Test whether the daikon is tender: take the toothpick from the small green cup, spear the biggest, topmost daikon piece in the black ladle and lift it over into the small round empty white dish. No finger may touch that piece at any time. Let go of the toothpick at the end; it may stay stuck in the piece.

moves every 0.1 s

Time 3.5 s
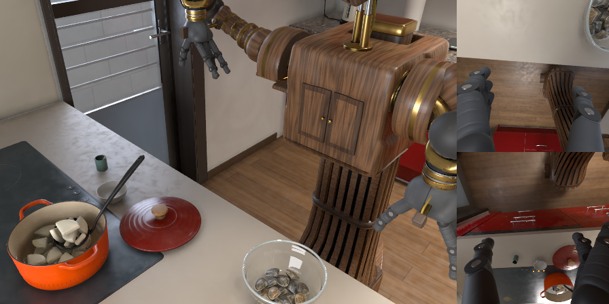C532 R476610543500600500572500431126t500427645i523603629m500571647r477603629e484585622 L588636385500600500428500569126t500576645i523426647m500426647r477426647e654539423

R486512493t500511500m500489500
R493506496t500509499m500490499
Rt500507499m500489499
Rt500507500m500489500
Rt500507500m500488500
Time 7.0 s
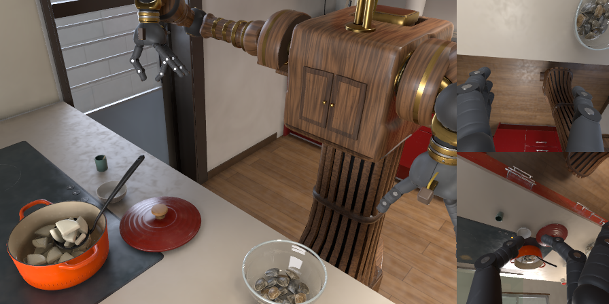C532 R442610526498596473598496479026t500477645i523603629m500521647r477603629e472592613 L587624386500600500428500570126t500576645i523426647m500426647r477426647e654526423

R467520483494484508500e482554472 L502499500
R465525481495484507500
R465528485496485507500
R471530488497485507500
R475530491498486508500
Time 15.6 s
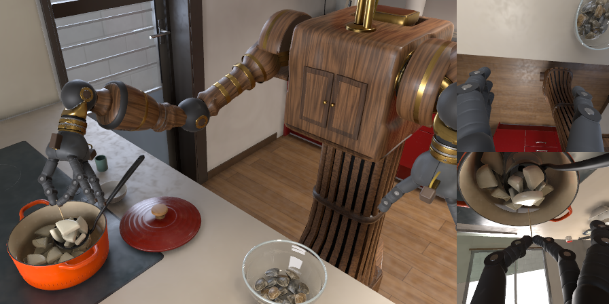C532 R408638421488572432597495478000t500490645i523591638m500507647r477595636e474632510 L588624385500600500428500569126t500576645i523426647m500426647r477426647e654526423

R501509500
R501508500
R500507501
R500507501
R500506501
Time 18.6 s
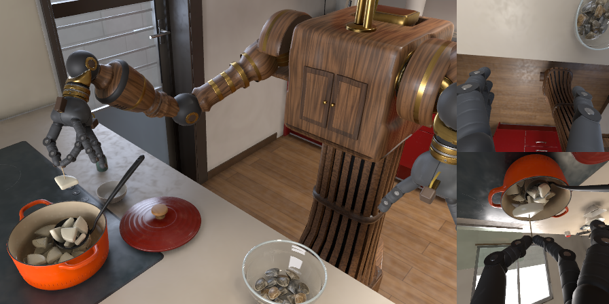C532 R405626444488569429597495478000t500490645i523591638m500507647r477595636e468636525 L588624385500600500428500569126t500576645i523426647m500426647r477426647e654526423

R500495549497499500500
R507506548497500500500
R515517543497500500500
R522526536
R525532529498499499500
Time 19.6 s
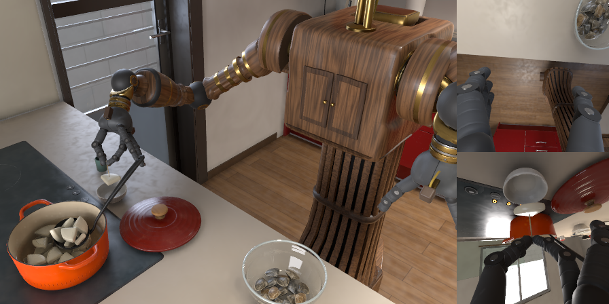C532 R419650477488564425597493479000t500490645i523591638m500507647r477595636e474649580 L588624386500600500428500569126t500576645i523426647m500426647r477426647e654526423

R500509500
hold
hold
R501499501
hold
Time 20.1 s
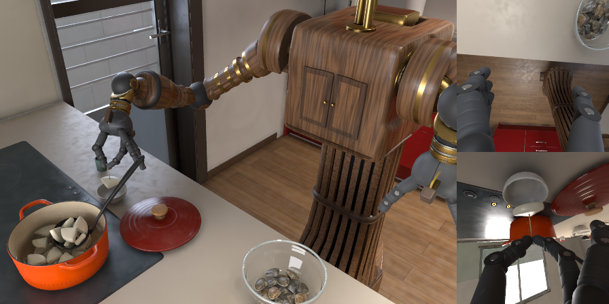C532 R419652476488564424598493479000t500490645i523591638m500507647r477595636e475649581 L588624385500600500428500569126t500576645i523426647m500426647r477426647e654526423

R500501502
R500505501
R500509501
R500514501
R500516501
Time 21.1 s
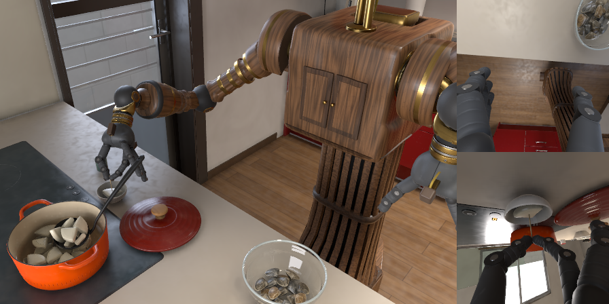C532 R419662477488564424597493479000t500490645i523591638m500507647r477595636e478653582 L588624385500600500428500569126t500576645i523426647m500426647r477426647e654526423

hold
hold
hold
L501499501
R500499500
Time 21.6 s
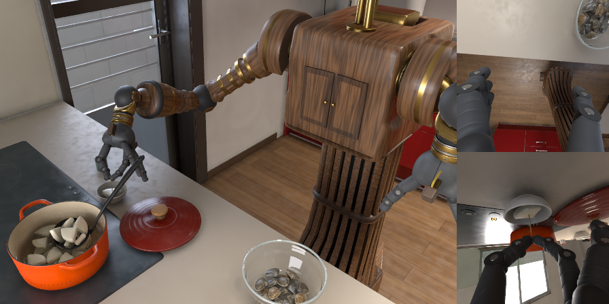C532 R419662477488564424598493479000t500490645i523591638m500507647r477595636e478653582 L588624386500600500428500569126t500576645i523426647m500426647r477426647e654526423

R499500500
hold
Rr500501499
Rt500501500m500499500r500501500
R501498500t500499500m500501500
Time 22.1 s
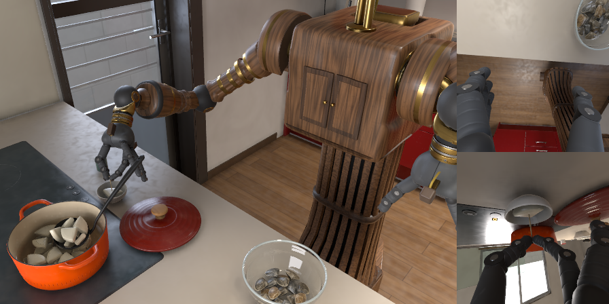C532 R419662477488564425597493479000t500490645i523591638m500507647r477595636e478653582 L588624385500600500428500569126t500576645i523426647m500426647r477426647e654526423

R501498500t500498500m500502500
R501497500t500496500m500503500r500501500
R500495500t500495500m500504500
R500491501t500489500i500505496m500512500r500503498
R501485503t500482500i500508494m500519500r500504496
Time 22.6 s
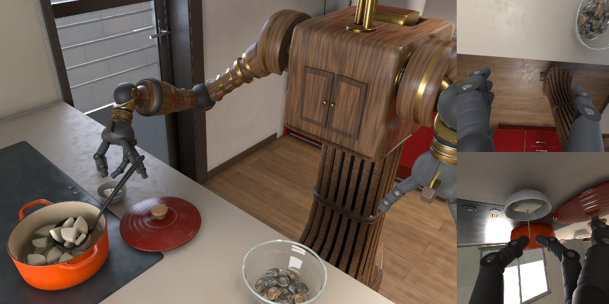C532 R419659477488565425597493479015t500483645i523593636m500515647r477596635e477652582 L588624385500600500428500569126t500576645i523426647m500426647r477426647e654526423

R501478504t500476500i500509493m500525500r500504496
R501470506t500472500i500507495m500528500r500504497
R501465508t500477500i500504496m500522500r500503498
R502463510i500502498
R502461510i500501499r500504496
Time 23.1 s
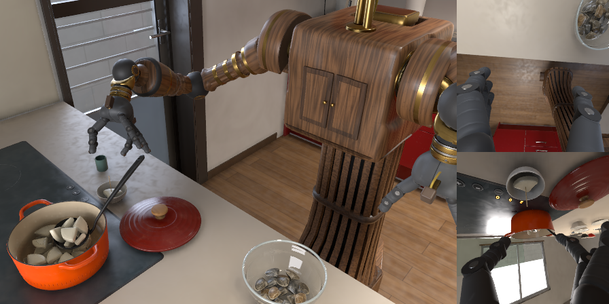C532 R419641481488565425597493479076t500453645i523601630m500546647r477599633e472642587 L588624385500600500428500569126t500576645i523426647m500426647r477426647e655526423

R502466509r500504496
R502473508
R501481506 L500499501
R500489502 L500500500
R500496499
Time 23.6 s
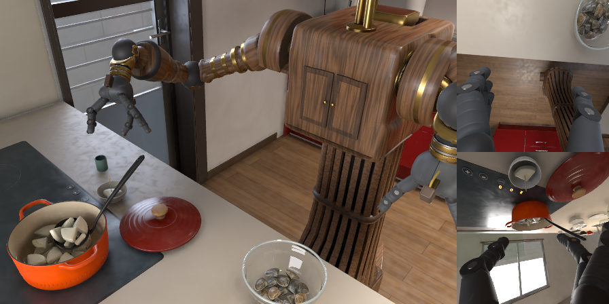C532 R420630484488565425597493479079t500451645i523602629m500547647r477602629e469634591 L588624386500600500428500569126t500576645i523426647m500426647r477426647e654526423

R500499499 L500500499
hold
hold
hold
R500500502
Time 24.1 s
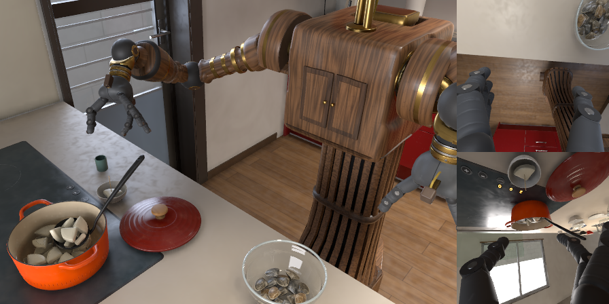C532 R420630484488564424598493479079t500451645i523602629m500547647r477602629e468634590 L588624385500600500428500569126t500576645i523426647m500426647r477426647e654526423

hold
hold
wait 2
R500500500
hold
R500499500
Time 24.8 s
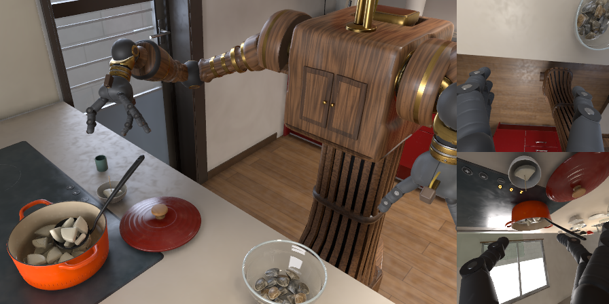C532 R420630484488565425597493479079t500451645i523602629m500547647r477602629e468633591 L588624385500600500428500569126t500576645i523426647m500426647r477426647e654526423

hold
hold
hold
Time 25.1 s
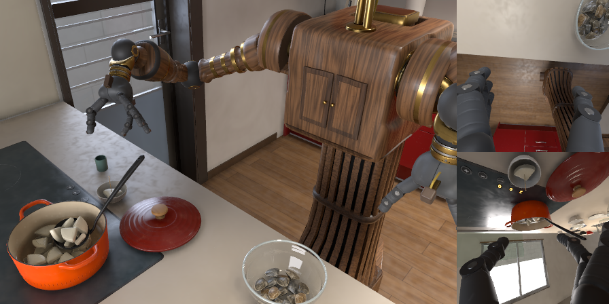C532 R420630484488565425598493479079t500451645i523602629m500547647r477602629e468633591 L588624385500600500428500569126t500576645i523426647m500426647r477426647e654526423

R500500501
L498500499
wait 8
R501499499
hold
hold
R501499501
R500500500
R500500499
R500500499
done
